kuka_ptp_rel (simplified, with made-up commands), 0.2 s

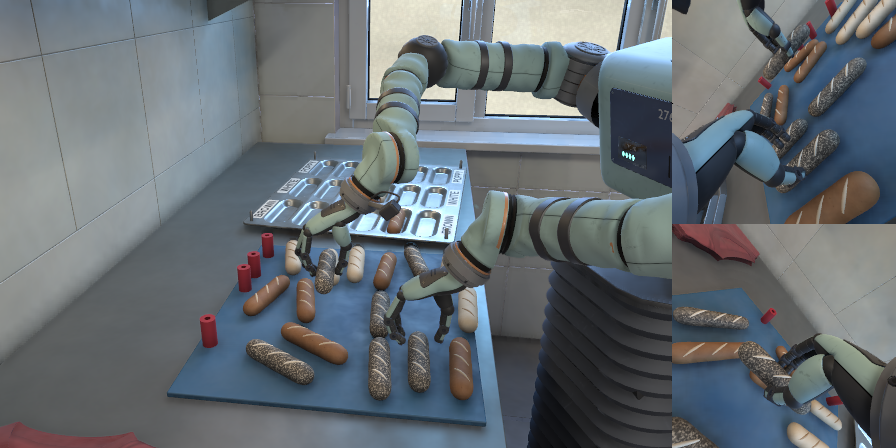R joints 105 35 -98 83 84 -81 121, 625 -49 858, 0 0 -100, 97 -26 0, 26, tips 13 19 104, 18 57 106, 3 58 105. L joints 86 57 -86 115 61 -68 94, 521 101 818, 0 0 -100, -94 33 0, 39, tips 12 -13 104, 18 -65 105, 3 -65 105. Torso joints 181. Base. Camera 774 743 1270, -19 -90 -39, -98 21 -1

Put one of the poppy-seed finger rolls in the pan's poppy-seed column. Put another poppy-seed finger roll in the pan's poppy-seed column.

R: GRIP(11.0)
L: PTP_REL {A1 -1.01, A2 -0.45, A3 -0.13, A4 -0.59, A5 -1.30, A6 0.48, A7 0.02}
L: GRIP(39.0)
